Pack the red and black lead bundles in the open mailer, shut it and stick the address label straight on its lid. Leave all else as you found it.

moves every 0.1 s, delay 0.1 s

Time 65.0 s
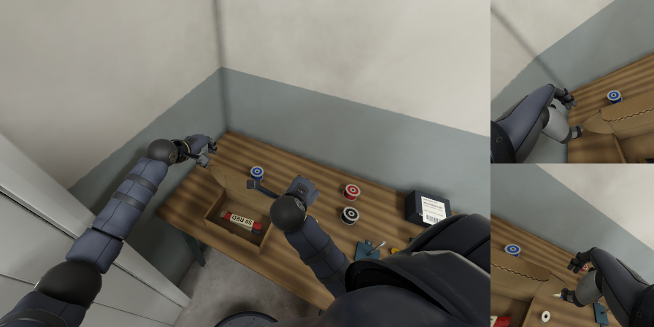C550 R537645339505596526559476577035t515522624i524572625m506572625r490541566l479540559e573632251 L469642375518597519470524408035t515478624i524428625m506428625r490460566l478461559e425608270 E476550

R502517505500500501500t500503500i500496500m500496500 L504516501t500497500i500504500m500504500
R501517504t500503500i500495500m500495500 L504516501i500504500m500505500
R501515504t500504500i500495500m500495500 L503517501t500496500i500505500m500505500
R501509502 L503516501t500496499m500502499
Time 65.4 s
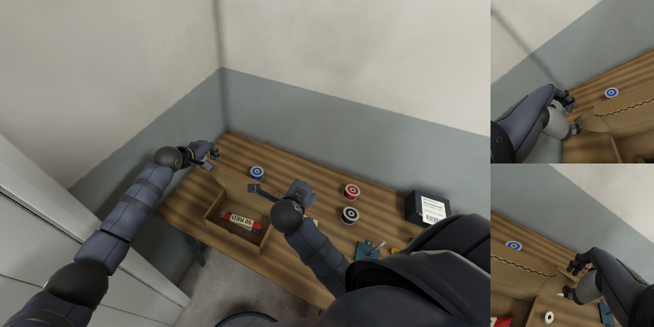C550 R537653341504597526559477578026t515526624i524567625m506567625r490541566l479540559e573631250 L471649376518597519470524408026t515474624i524433625m506433625r490460566l478461559e427609270 E476550

R501503501t500509498i499496499m500495498r500500498l500500499 L503515501t500490497i500505499m500505498r500499498l501499498e502498502
Rt500501500i500499500m500499500r501500500l500500501 L502509500t500498500i500501500m500502500r500499500l501500500e499497502
Rt500507498i499496499m500496499r500500499l500500499 L500503500t500494499i500503499m500503499r500500498l501500499e498499501
Rt500497501i500502501m500502501r500500501l501500501 Lt500502501i500500501m500499501r500500501l500500501
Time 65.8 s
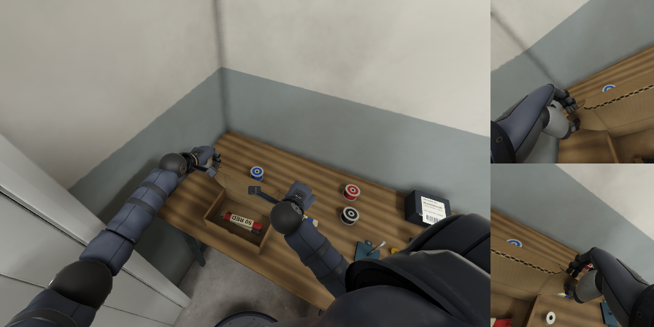C550 R538655342504597526559477578016t515532623i523563625m506563624r490541565l478539559e574631250 L472655376518597519470524408014t515466623i524436625m506438624r490459565l479461558e428609270 E476550

Lt500504501i500499501m500498501
Lm500497501
Li500499500
L500499500
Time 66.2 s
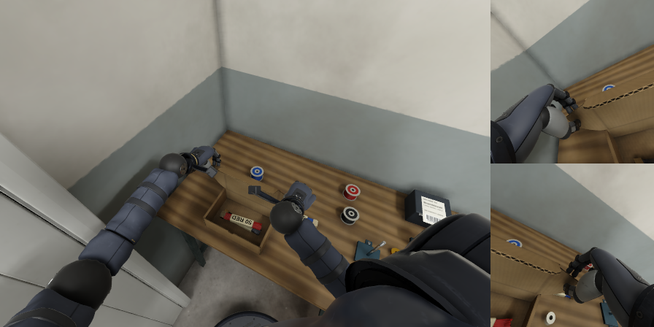C550 R538655342504597526559477578020t515529624i523565626m506564625r490541566l479539560e574631250 L472655376518597519470524408019t515470624i524436626m506436625r490460566l479461559e428609270 E476550

L501499499
hold
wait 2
Rt500505500i500494500m500495500 Lt500495500i500506500m500505500
hold
